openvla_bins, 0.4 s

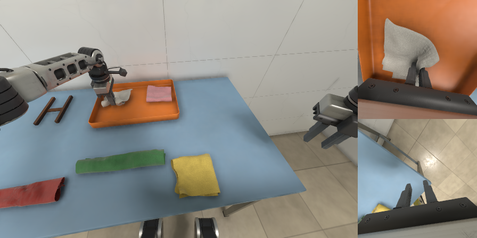R 370 57 367, 0 66 75, 85 39 -35, 30. L -304 -81 637, -1 63 78, 15 77 -62, 9. Base. Head 0 49. Camera 443, 0 -66 -75

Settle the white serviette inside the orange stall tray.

128 128 128 128 128 128 70 127 126 130 128 128 128 1 128 128 128 128 128
